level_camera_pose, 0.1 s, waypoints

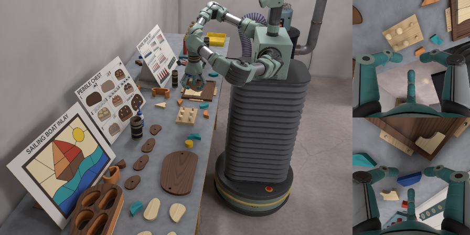R 114 919 1940, 1 100 3, -98 0 18, 57, tips 0 -36 138, 32 18 138, -32 18 138. L 86 811 1490, 1 100 0, 10 0 99, 39, tips 0 27 132, 24 -14 133, -24 -14 133. Base. Camera 981, 0 55 83, 100 0 0
R529730735501600503402500518057t500500500i500500500m500500500 L521703623501600500510500599039t500500500i500500500m500500500 B500500500

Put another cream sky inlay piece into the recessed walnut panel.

R536733771500600500425500566057 L488729641499600500468500595040t500501500m499500500
